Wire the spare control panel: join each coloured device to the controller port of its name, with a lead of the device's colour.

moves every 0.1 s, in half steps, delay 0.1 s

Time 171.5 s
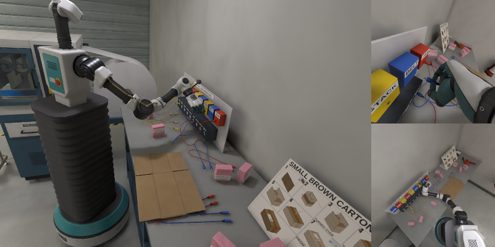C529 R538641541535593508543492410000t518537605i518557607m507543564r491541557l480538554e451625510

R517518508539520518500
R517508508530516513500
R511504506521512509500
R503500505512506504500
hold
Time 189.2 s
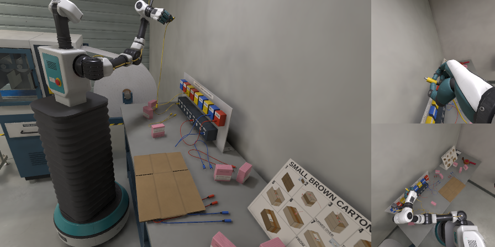C529 R481514600587548511526475407000t517537605i519557608m507543565r491541559l479538554e418572594

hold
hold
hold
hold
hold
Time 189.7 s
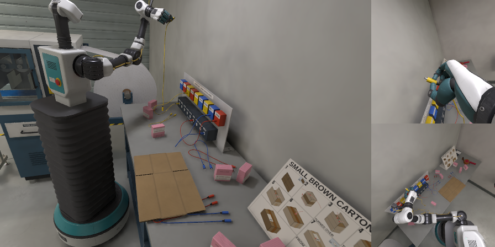C529 R481514600587548511526475407000t517537605i519557608m507543565r491541559l479538554e418572594

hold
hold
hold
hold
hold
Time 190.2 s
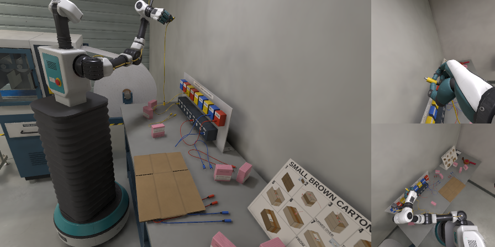C529 R481514600587548511526475407000t517537605i519557608m507543565r491541559l479538554e418572594

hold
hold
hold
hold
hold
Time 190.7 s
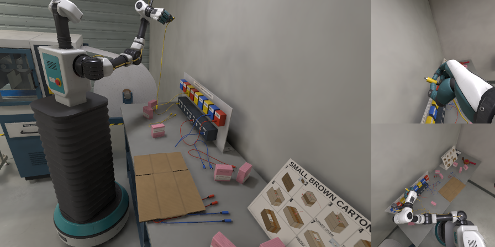C529 R481514600587548511526475407000t517537605i519557608m507543565r491541559l479538554e418572594

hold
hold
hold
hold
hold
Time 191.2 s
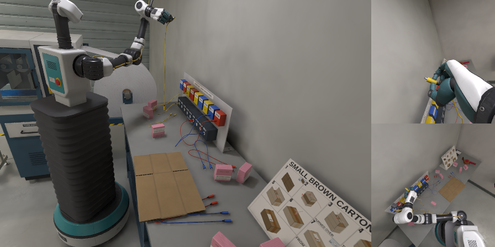C529 R481514600587548511526475407000t517537605i519557608m507543565r491541559l479538554e418572594

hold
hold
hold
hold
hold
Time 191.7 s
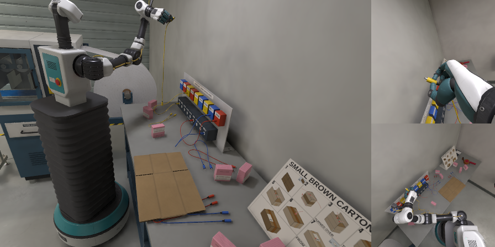C529 R481514600587548511526475407000t517537605i519557608m507543565r491541559l479538554e418572594

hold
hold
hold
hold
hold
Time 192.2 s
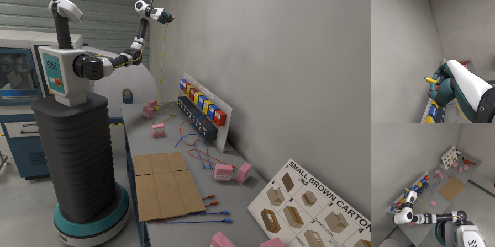C529 R481514600587548511526475407000t517537605i519557608m507543565r491541559l479538554e418572594

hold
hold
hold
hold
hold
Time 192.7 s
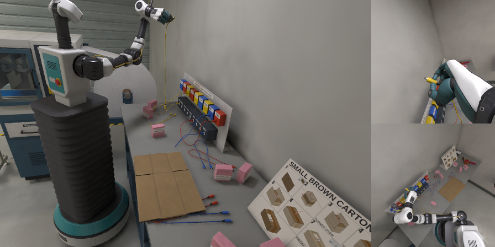C529 R481514600587548511526475407000t517537605i519557608m507543565r491541559l479538554e418572594

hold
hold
R491496498498502499500
R470490489494504498500
R448490482488508499500
